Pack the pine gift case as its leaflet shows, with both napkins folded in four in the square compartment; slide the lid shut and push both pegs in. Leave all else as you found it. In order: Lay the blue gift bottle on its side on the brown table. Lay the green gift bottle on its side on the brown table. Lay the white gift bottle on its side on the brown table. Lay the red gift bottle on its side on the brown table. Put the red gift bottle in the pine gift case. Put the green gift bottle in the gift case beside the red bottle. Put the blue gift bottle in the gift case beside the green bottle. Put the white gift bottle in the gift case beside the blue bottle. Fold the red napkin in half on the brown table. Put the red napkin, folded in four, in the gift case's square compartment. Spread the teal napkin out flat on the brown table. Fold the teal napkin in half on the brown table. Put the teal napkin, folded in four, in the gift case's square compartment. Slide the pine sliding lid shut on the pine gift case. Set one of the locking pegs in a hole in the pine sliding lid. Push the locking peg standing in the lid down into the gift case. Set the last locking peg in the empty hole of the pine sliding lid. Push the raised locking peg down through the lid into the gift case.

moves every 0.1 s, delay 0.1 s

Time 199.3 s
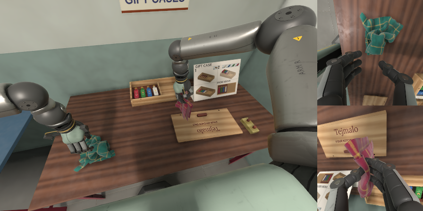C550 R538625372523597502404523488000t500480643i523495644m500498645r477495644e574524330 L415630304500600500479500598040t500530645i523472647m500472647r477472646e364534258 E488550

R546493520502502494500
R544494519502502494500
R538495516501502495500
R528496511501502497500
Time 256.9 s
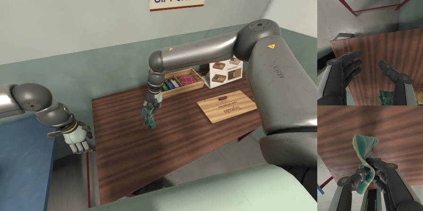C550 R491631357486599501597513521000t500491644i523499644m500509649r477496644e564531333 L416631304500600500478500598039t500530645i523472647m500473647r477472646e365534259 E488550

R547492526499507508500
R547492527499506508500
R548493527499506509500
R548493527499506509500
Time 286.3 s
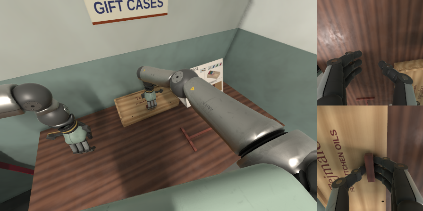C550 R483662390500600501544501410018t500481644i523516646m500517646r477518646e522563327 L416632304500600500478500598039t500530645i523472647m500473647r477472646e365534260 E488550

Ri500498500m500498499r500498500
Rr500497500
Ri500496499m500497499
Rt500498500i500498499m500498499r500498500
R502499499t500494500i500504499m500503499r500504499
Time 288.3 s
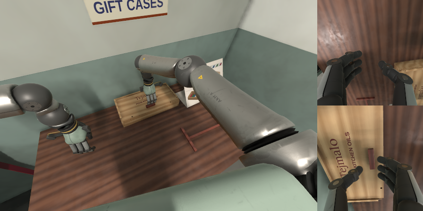C550 R482649390500600502544502410035t500473645i523526647m500526646r477526647e526552330 L416632304500600500478500598039t500530645i523472647m500473647r477472646e365534259 E488550

R503499498
hold
R502499498
hold
Rt500493503i500511502m500507503r500510502
Rt500477505i500529503m500522505r500531503
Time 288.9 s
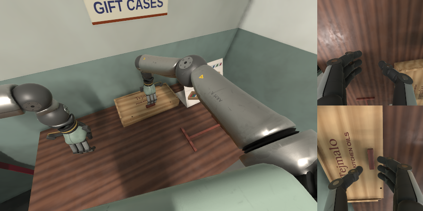C550 R483649390500600502544502410035t500473645i523526647m500526646r477526647e526552330 L416632304500600500478500598039t500530645i523472647m500473647r477472646e365534259 E488550

Rt500461502i500558493m500536502r500561492
Rt500462499i500562483m500539498r500557487
Rt500470495i500547480m500528495r500544481
Ri500519489m500515496
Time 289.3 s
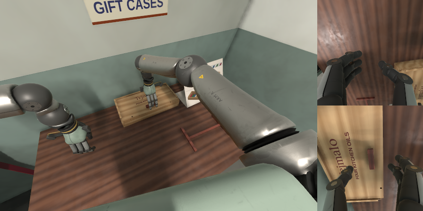C550 R483649390500600502544502410100t500442649i523578644m500559650r477579644e526552330 L416632304500600500478500598039t500530645i523472647m500473647r477472646e365534259 E488550

Ri500509492m500506498r500512491
hold
R504499497t500500499m500498500
R514499496500502500500t500504499m500494500
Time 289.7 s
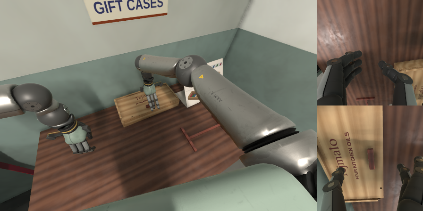C550 R483649390500600502544502410126t500426645i523600631m500574646r477602630e526552330 L416632304500600500478500598039t500530645i523472647m500473647r477472646e365534259 E488550

R527499495500504500500t500508500m500491500
R541500494500505501500t500510500m500490500
R551501492500506501500t500510500m500490500
R555500492500507500500t500509500m500489500
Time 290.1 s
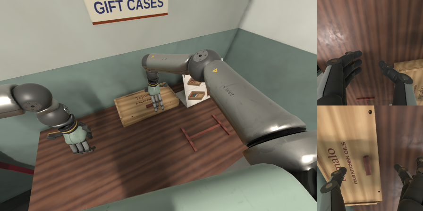C550 R493649389500600502539502408113t500433645i523602629m500564647r477603629e540549334 L417632304501600500478500598039t500530645i523472647m500473647r477472646e365534259 E488550

R553500492499507500500t500507500m500489500
R553501492499507500500t500506500m500489500
R552501493500508501500t500506500m500489500
R554501493500508501500t500507500m500489500
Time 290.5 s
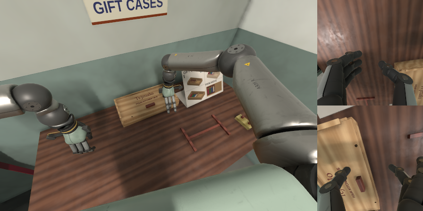C550 R516650386500600502529502404091t500442646i523602629m500551647r477603629e564546335 L416632304500600500478500598039t500530645i523472647m500473647r477472646e364534259 E488550

R554501493499507500500t500508500m500488500
R554501493499507500500t500509500m500488500
R553501493500507500500t500509499m500488500
R553501492500507500500t500509499m500488500
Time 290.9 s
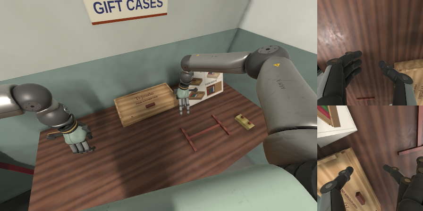C550 R539650384500600502518502402070t500450646i523602629m500537647r477603629e584546331 L416632304500600500478500598039t500530645i523472647m500473647r477472646e364534259 E488550

R553501493499507500500t500509500m500495500
R554501493499507500500t500509500m500495500
R554501493500508500500t500510500e527498484
R552501493500507500500t500511500e525499484
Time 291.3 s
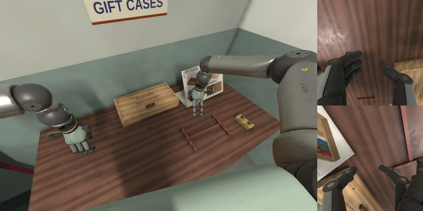C550 R562651382500600501508501400051t500460645i523602629m500528647r477603629e600546324 L416632304500600500478500598039t500530645i523472647m500473647r477472646e364534259 E488550

R553500493500507500500t500501500m500498500e524500483
R553501493500507500500t500507499i500499501m500488497r500499501
R552501494500507500500t500502500i500501500m500500499r500500499
R552501494500507499500t500505500m500502500
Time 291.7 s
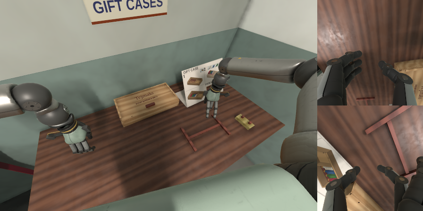C550 R585651379500600501497501400039t500467645i523602629m500523646r477603629e611545316 L416631304500600500478500598039t500530645i523472647m500473647r477472646e364534259 E488550

R553501493500508499500t500504500e515510486
R552501493500508500500i500499501m500503501r500502498
R554501493500507500500r500502498
R553501493500507500500
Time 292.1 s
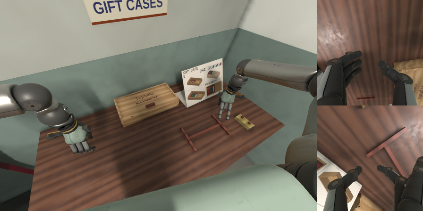C550 R608653377500600501485501401035t500472645i523603629m500525646r477599632e619549309 L416631305500600500478500598039t500530645i523472647m500473647r477472646e364534259 E488550

R552501493500507499500
R552501494500507499500r500502498
R553501494500507500500
R553501493500507500500
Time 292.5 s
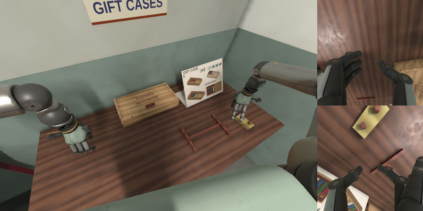C550 R631654375500600500475500403035t500472645i523603629m500525647r477597634e622551306 L416631305500600500478500598039t500530645i523472647m500473647r477472646e364534260 E488550

R550503493500507499500r500502498
R541511494500506499500
R529520496500504499500r500504497
R514522498500502499500
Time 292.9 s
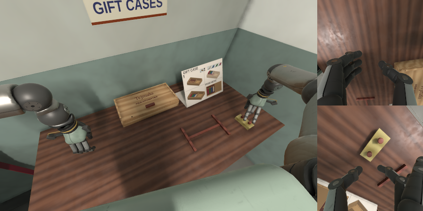C550 R652656373500600500466500406035t500472645i523603629m500525647r477595635e618557310 L416631305500600500478500598039t500530645i523472647m500473647r477472646e364534260 E488550

R504518498r500505496
R499509498r500504497
Rr500504496
R499498498r500503497
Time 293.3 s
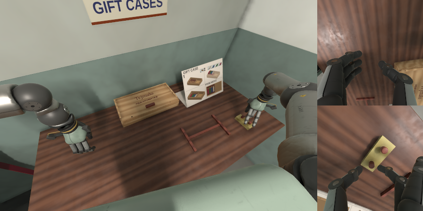C550 R656664372500600500464500407035t500472645i523603629m500525647r477600632e613565313 L416631304500600500478500598039t500530645i523472647m500473647r477472646e364534259 E488550

R499498498500500500500r500504497
hold
Rr500503497
Rr500501499
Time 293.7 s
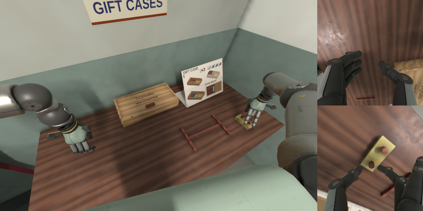C550 R656664372500600500464500407035t500472645i523603629m500525647r477601631e613565314 L416631305500600500478500598039t500530645i523472647m500473647r477472646e364534260 E488550

hold
R498498498
R497497499
R497497499
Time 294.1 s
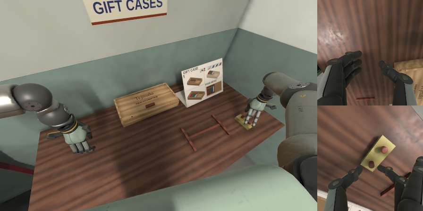C550 R656664372500600500464500407035t500472645i523603629m500525647r477603629e613565314 L416631304500600500478500598039t500530645i523472647m500473647r477472646e364534260 E488550

hold
R498499498
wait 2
R498502497
R496507497
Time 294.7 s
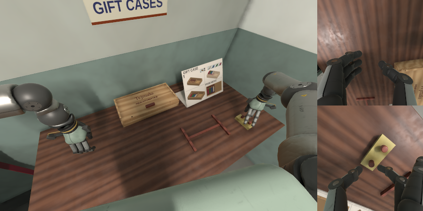C550 R655664373500600500464500407035t500472645i523603629m500525647r477603629e613564313 L416631305500600500478500598039t500530645i523472647m500473647r477472646e364534260 E488550

R495512496
R495515496t500501500m500499500
R497513497t500505500m500495500
R498509499
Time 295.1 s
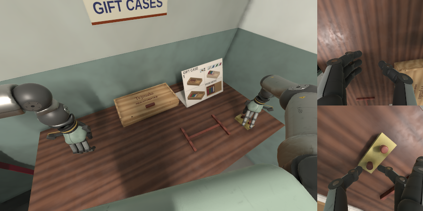C550 R654669372500600500464500407035t500473645i523603629m500525647r477603629e613567313 L416631305500600500478500598039t500530645i523472647m500473647r477472646e364534260 E488550

Rt500505500m500495500
R498500498t500505500m500495500
Rt500505500m500495500
Rt500505500m500495500
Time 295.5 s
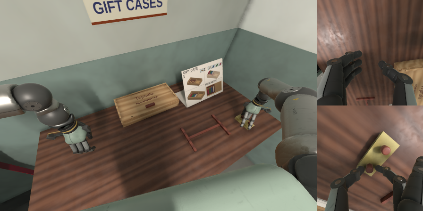C550 R654672372500600500464500407024t500478645i523603629m500519647r477603629e612569313 L416631304500600500478500598039t500530645i523472647m500473647r477472646e364534259 E488550

Rt500505500m500495500
Rt500505500m500495500
Rt500501499m500497499
Rt500506498i500498502m500490496r500497503
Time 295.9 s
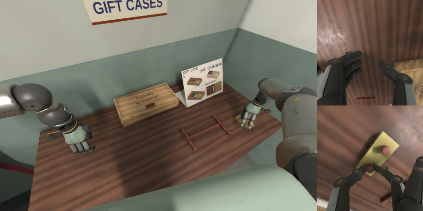C550 R654672372500600500464500407015t500482645i523603629m500515647r477603629e612569313 L416631305500600500478500598039t500530645i523472647m500473647r477472646e364534260 E488550

Rt500511495i500495505m500482491r500494505
Rt500513494i500492506m500480490r500494505
R499498498i500493506m500481491r500494505
R499494498t500513495i500494505r500494505
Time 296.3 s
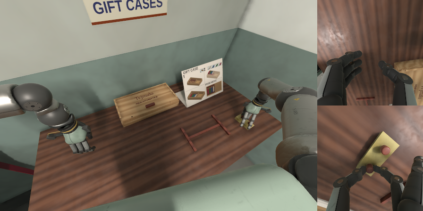C550 R654672372500600500464500407012t500483644i523598633m500513646r477598633e612569313 L416631305500600500478500598039t500530645i523472647m500473647r477472646e364534260 E488550

R499489498i500493505r500494505
R499483499i500495504m500481491r500494505
R499478498
R498473498i500497502
